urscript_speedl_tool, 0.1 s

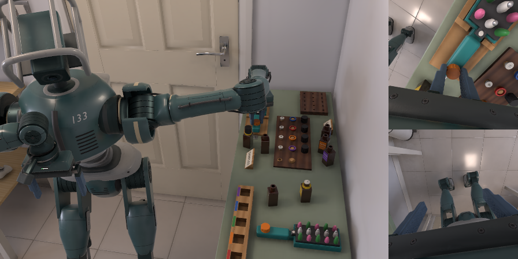R -402 710 685, 0 100 0, -100 0 -1, 110. L 175 902 1194, -1 100 0, 98 1 17, 26. Base. Camera 952, -5 61 79, 100 7 0

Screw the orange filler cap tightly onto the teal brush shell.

speedl(in_tool([0.000, 0.000, 0.000, 0.00, 0.00, 0.00]), a=5) # right
rq_move(0) # right
speedl(in_tool([0.000, 0.000, 0.000, 0.00, 0.00, 0.00]), a=5) # left
rq_move(208) # left
set_base([0.000, 0.000, 0.00])
